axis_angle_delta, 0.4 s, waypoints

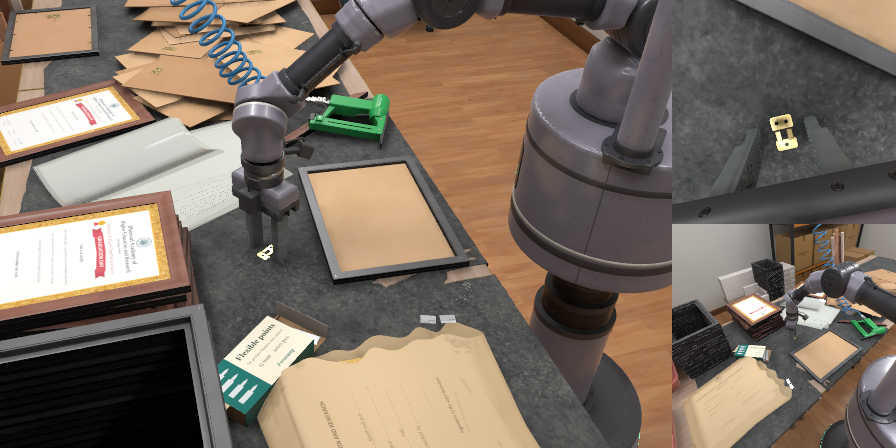R 483 398 12, 0 0 -100, -98 20 0, 46. Camera -76 1165 802, 38 -69 -62, -87 -50 2

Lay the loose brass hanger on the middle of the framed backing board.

position: 0.0 0.0 -0.2; gripper: 0.0
